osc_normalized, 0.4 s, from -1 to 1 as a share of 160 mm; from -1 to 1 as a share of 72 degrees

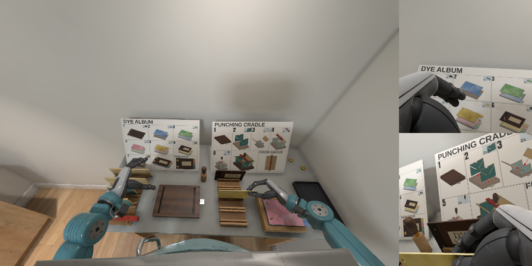R 316 -233 120, 5 86 -51, 100 -7 -2, 0, tips 15 41 124, 24 53 125, 6 54 126. L 360 191 230, 49 -60 -63, -87 -39 -31, 96, tips 15 12 123, 21 -106 124, 4 -106 125. Base. Camera 101 -2 716, 70 -2 -72, -3 -100 0

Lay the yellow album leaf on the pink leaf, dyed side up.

[-0.027, -0.247, 0.203, -0.019, 0.269, -0.045, 1.00, 0.000, 0.000, 0.000, 0.000, 0.000, 0.000, 0.000, 0.000, 0.000, 0.000, 0.000, 0.000, 0.000, 0.000, 0.000, -1.00, 0.000, 0.000, 0.000, 0.000, 0.000, 0.000, 0.000, 0.000, 0.000, 0.000, 0.000, 0.000]
